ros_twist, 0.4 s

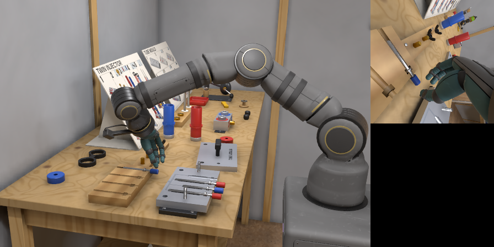R 516 -33 54, -31 1 -95, -1 -100 -1, 22, tips 13 22 104, 20 56 105, 5 56 105. Base. Camera 218 947 476, 21 -93 -29, -97 -23 2

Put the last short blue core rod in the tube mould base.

twist: {linear: {x: 0.010, y: -0.006, z: -0.006}, angular: {x: -0.02, y: -0.01, z: -0.01}}
gripper: {position: 0.022}
thumb: {thumb_x: -0.003, thumb_y: 0.000, thumb_z: 0.000}
index: {index_x: 0.000, index_y: 0.000, index_z: 0.000}
middle: {middle_x: 0.000, middle_y: 0.000, middle_z: 0.000}
cmd_vel: {linear: {x: 0.000, y: 0.000}, angular: {z: 0.000}}
